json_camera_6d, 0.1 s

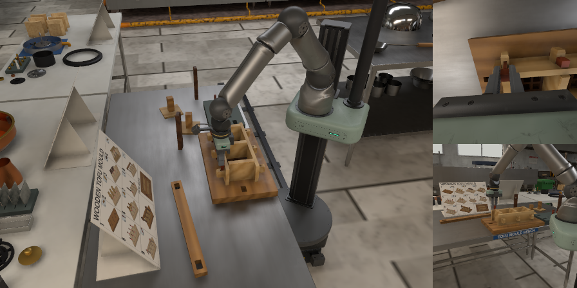R 16 61 1297, 1 79 61, -16 -60 78, 15. Base. Camera 969, -1 -79 -61
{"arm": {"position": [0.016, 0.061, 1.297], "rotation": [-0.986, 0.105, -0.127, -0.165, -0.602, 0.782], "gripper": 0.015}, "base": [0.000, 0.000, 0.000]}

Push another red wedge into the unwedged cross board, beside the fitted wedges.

{"arm": {"position": [0.016, 0.064, 1.300], "rotation": [-0.986, 0.104, -0.127, -0.164, -0.601, 0.782], "gripper": 0.000}, "base": [0.000, 0.000, 0.000]}
